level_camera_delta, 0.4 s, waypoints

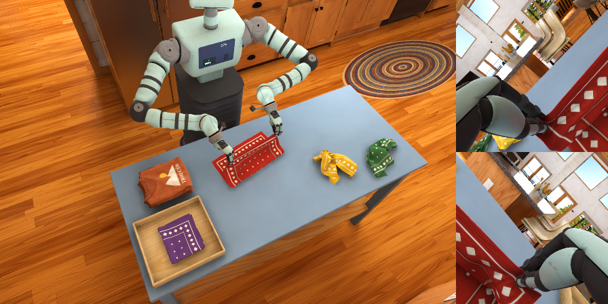R 45 1148 737, 22 94 -27, 59 -35 -73, 0, tips 12 32 106, 18 40 105, 3 40 106. L 267 1147 899, 17 94 -30, -46 35 82, 0, tips 14 -33 105, 18 -43 106, 5 -40 106. Base. Camera 2098, 2 82 57, 100 -3 0

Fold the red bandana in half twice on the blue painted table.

R485524518493500494500t503526489i498486494m501492495 L486525520492500496500t501476490i498515493m499508495
